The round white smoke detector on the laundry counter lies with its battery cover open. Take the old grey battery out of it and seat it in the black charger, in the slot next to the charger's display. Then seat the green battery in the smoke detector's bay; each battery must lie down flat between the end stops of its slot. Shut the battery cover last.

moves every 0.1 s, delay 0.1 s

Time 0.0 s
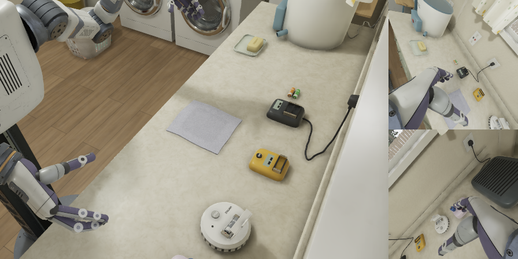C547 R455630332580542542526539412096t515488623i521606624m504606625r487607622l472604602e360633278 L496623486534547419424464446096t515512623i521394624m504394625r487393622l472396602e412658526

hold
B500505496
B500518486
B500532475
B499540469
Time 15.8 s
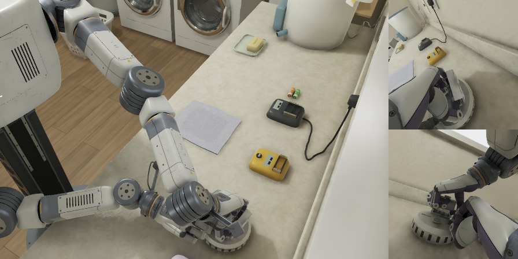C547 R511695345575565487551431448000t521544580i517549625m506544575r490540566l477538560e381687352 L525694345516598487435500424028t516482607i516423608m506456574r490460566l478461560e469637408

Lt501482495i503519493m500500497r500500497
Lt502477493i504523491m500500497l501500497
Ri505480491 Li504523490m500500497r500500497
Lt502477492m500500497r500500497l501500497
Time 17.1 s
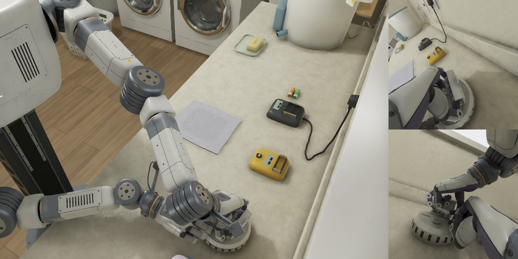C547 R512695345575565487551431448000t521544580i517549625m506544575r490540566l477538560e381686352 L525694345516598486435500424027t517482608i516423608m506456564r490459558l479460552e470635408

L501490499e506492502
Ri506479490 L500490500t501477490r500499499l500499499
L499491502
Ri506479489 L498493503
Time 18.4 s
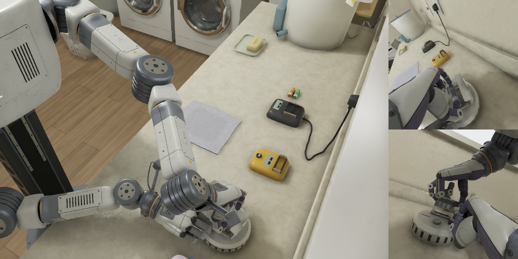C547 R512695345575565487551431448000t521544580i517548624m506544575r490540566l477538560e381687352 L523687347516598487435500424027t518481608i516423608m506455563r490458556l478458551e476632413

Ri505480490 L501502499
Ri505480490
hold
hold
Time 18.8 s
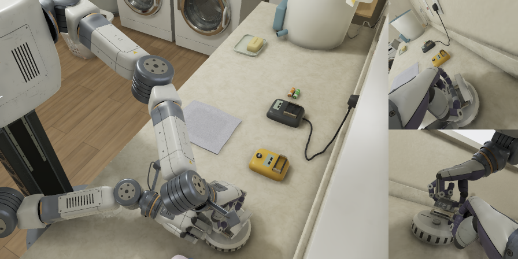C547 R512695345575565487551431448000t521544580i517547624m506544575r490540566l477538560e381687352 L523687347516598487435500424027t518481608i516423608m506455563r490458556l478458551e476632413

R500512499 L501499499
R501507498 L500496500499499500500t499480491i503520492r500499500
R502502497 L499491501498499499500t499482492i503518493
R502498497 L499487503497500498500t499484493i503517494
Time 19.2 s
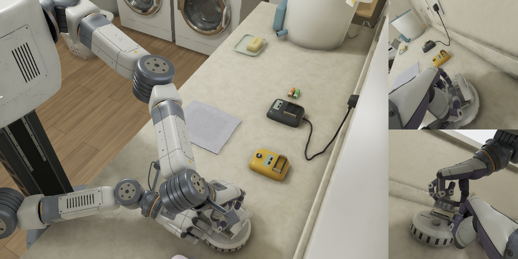C547 R512694344574566487551432448000t521544580i518543623m506544575r490540566l477538560e382686351 L523685347517598485436500424027t517481608i516423608m506455563r490457556l478458551e477632414

R502494498i505483490 L497483504496500498500i503516494
R501490499i504488493 L496481505496500498500t498486493
R498486501i501496498 L496482507496500497500t499487494i502515494
R494484502i498510505 L499484512496500497500
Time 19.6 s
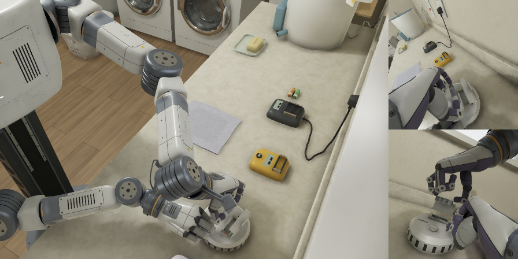C547 R513690343573567487552433448000t521543581i520535619m506544575r490540566l477538560e383685349 L522678349520596480435498424027t516481608i517422609m506455563r490457556l478458551e482631420

R485482504i498507504 L505489523496499497500t499488495i501515495
R476480505i499507503 L512493535496499496500e521500540
R465480506i499507503 L517496545496498495500
R458482504 L519497550497498495500
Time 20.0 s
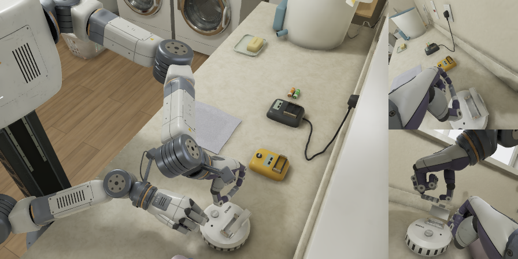C547 R504682345573567487552433447000t521544580i518545623m506544575r490540566l477538560e377686346 L526674361526593475436497423027t516481607i516422609m506455563r490457556l478458551e489631435

R453484499500499500500 L520499551497498495500
R453484492500498500500e460503482 L520499551497498495500t500489496e512501554
R454483485500497499500 L520499551496498494500e509499554
R454483481500496499500 L521498551496497494500e505499554
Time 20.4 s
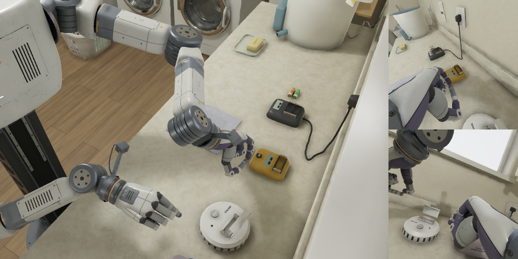C547 R483675342574566489553432449000t521544580i517548625m506544575r490540566l477538560e361688339 L536673384535589471438498421027t516481607i516422609m506455563r490457556l478458551e495632457

R454483480500495499500 L520499551496497495500e502498551
R454482479500495499500 L520498551497498495500
R454482479500495499500 L520499552497498495500
R454483479500495499500 L521498551496498494500
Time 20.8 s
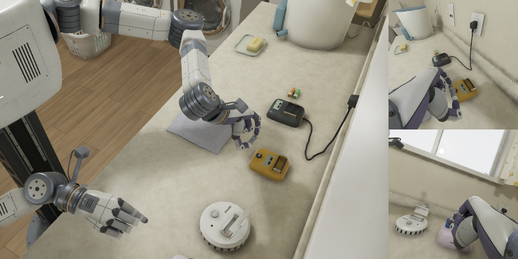C547 R467668335575566493555432452000t521544580i517548625m506544575r490540566l477538560e342681325 L543672401541585468441498420027t516481607i516422609m506455563r490457556l478458551e495631477

R454483479500495499500e447459462 L521499552496497494500
R455483480500496499500e448448461 L521498552496498494500e488492547
R463486483500497499500e456450469 L520499552497498495500e486490545
R473490487500497500500e467459480 L521498552496498494500e484490543
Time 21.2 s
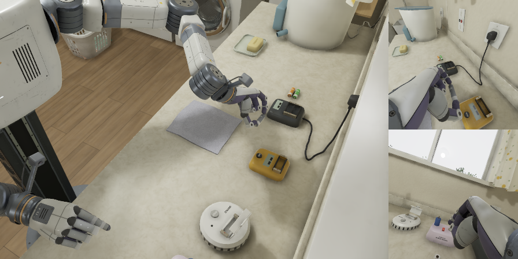C547 R449662328577564498557431456000t521544580i517548625m506544575r490540566l477538560e321663312 L552671422548580465443498418027t516481607i516422609m506455563r490457556l478458551e490628497

R486495493e482477490 L520499551496498494500e483491540
Re493490496 L521499551496498495500
L521499551496498495500
L521498551496497494500
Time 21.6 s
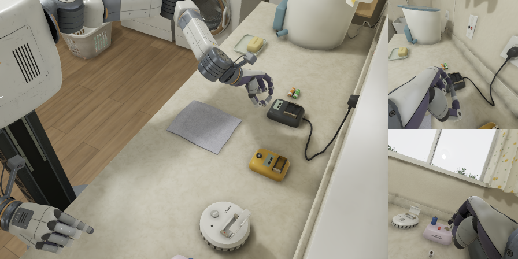C547 R446660326576565499558431457000t521544580i517548625m506544575r490540566l477538560e317657309 L562671445556573461445498416027t516481607i516422609m506455563r490457556l478458551e483624512

L519498550497497494500
L518498547497498495500
L515499536497498496500
L510499524
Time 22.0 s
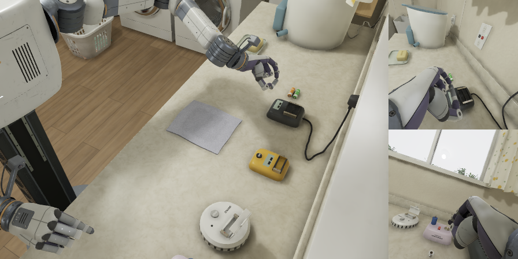C547 R446660326576565499558431457000t521544580i517548625m506544575r490540566l477538560e317657309 L568670460561568460448498415027t516481607i516422609m506455563r490457556l478458551e477621522

L505499511
hold
hold
hold
hold
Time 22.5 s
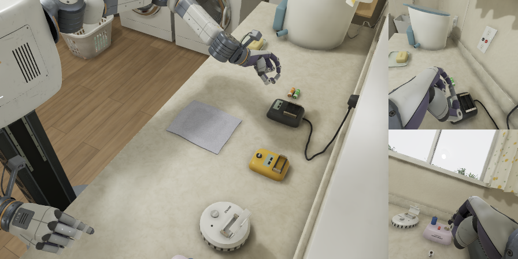C547 R446660326576565499558431457000t521544580i517548625m506544575r490540566l477538560e317657309 L570669463562568460448498415027t516481607i516422609m506455563r490457556l478458551e476621523

hold
hold
L499499500
L498498500
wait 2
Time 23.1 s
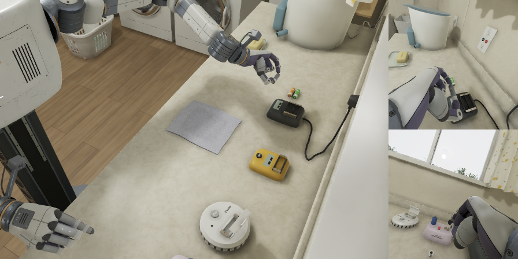C547 R446660326576565499558431457000t521544580i517548625m506544575r490540566l477538560e317657309 L569669463562568460448498415027t516481607i516422609m506455563r490457556l478458551e476620523

hold
L503503499501500500500t500486495i503517493
L507508496503500501500t501480492i504523489
L513515491507499503500t501479492i504524489
R500500500 L518520488510499504500t501478492
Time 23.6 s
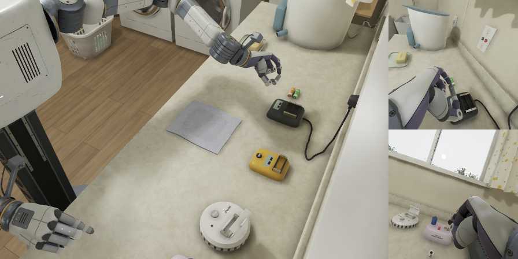C547 R446660326576565499558431457000t521544580i517548625m506544575r490540566l477538560e317657309 L572672462561570464448501414027t516481608i516422609m506455563r490457556l478458551e478623520

L521523486512499505500t501478491
L522524486513498505500e522514463
L521523486512498505500
L519522487511498504500
